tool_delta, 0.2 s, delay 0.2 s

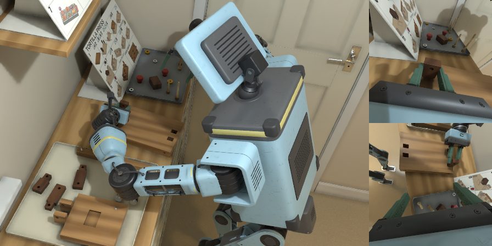R 84 1191 1472, -40 84 -36, -91 -39 11, 110. L -121 1314 1378, 27 43 86, 95 1 -30, 35. Base. Camera 1380, 7 71 70, 99 -10 0

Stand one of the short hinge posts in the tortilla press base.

R500500500500500500500 L501503501499500500490 B500500500
